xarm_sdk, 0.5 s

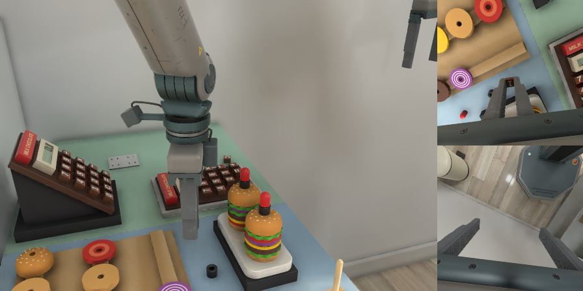R 317 -307 201, 0 0 -100, 0 100 0, 128. L 210 532 54, 0 0 -100, 81 -59 0, 17. Base. Camera -257 807 460, 74 -52 -43, -58 -81 0
right.set_servo_cartesian([316.9, -306.7, 200.8, -179.9, -0.1, -180.0])
right.set_gripper_position(850)
left.set_servo_cartesian([210.4, 531.6, 53.6, 180.0, -0.1, 53.7])
left.set_gripper_position(111)
base.move(0.0, 0.0, 0.0)

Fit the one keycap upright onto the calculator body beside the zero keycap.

right.set_servo_cartesian([317.1, -306.5, 200.8, -180.0, -0.1, -180.0])
left.set_servo_cartesian([265.7, 493.7, 66.6, 180.0, 0.1, 0.8])
left.set_gripper_position(0)
base.move(-0.1, 0.0, 0.0)
